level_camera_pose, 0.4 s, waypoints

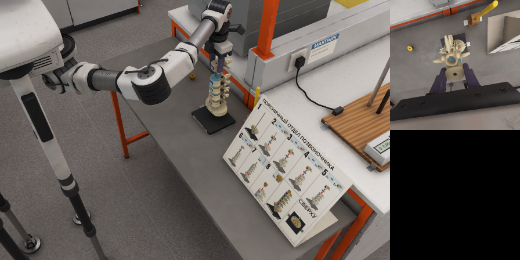R 82 888 1095, 0 100 0, 53 0 -85, 39. Base. Camera 1171, 0 75 66, 100 -1 0
R521722524500600500553500415039 B500500500

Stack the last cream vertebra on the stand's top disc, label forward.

R521723524500600500553500415038
